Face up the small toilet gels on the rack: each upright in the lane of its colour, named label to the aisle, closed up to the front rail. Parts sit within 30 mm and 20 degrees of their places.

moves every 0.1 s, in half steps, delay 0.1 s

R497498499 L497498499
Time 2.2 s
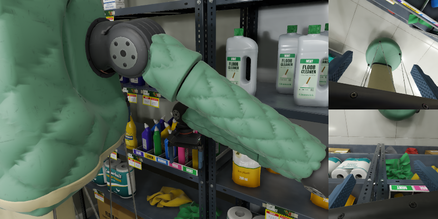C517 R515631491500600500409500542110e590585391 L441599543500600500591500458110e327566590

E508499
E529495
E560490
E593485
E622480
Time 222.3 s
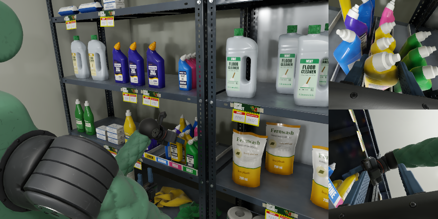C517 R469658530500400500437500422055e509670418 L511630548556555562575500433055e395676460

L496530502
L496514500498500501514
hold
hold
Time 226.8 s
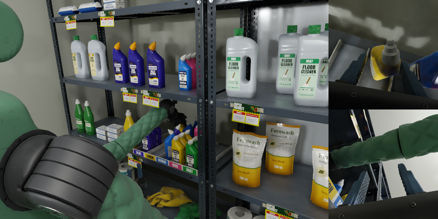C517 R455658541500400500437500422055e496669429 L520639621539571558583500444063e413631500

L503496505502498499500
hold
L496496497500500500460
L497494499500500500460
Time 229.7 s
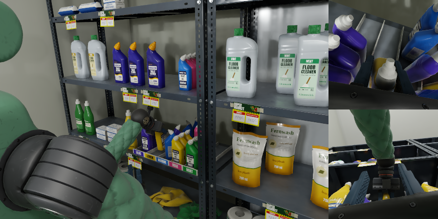C517 R455658541500400500573500431055e500666432 L488633586544562566584499445036e389667479

R499498498500472500500 L431478407494498505500
R499496498 L431484407493500504500
L431490407491500505500
L433494408492500506500
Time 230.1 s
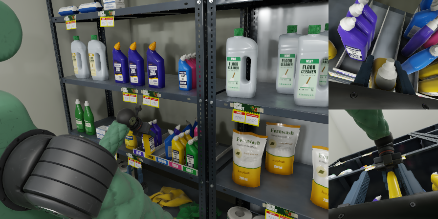C517 R455658541500400500584500446055e499666432 L474629567541566563584499446036e382675471

L437500411494500505500
L441504420
L450506433496500502500e465524471
L464504451
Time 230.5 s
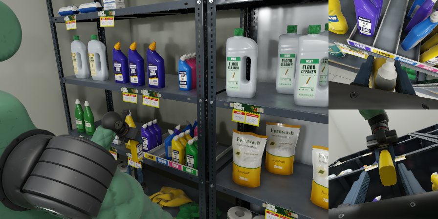C517 R455658541500400500584500445055e499666432 L461630550539569560584500446036e374682462

L481502471
hold
hold
hold
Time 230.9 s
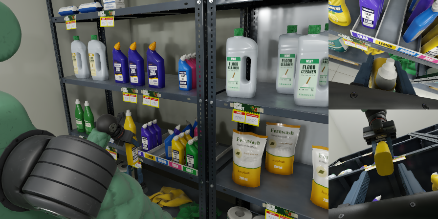C517 R455658541500400500584500445055e499666432 L457631545539570560584500446036e370684459

hold
hold
L500496496
R500496496 L502496495
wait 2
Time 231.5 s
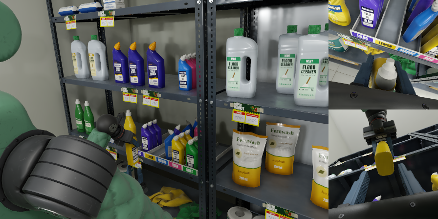C517 R455658541500400500584500445055e499666432 L458631545539570560584500446036e370684458

hold
R503460496500504500500
R504422496501508502500
R504414496501510502500
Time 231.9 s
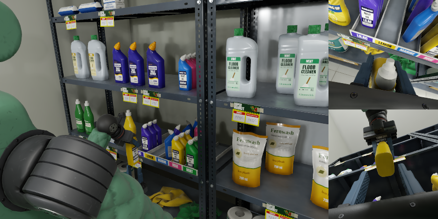C517 R455657541500400500584499445055e501666431 L458631545539570560584500446036e371684458

R500430496500510500500
R501456497501508497500
hold
R497496499500500500500
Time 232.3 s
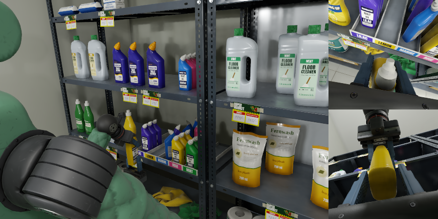C517 R456641540500400500579500439055e507665429 L458631545539570560584500446036e371684458

R497496499500500500460
R499496498500500500460
R501498497500500500460
R500498496500500500490
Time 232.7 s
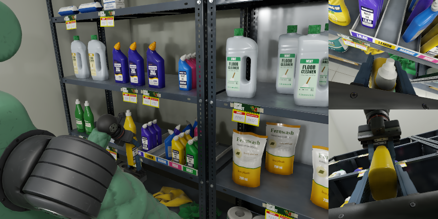C517 R456640541500400500579500439038e507665429 L458631545539570560584500445036e371684458

R501498497501500502490 L497498499500498500540
R501498497501500502490 L497496499500498500540
R501496497501500502490 L497496499500498500540
L499496498500500500528
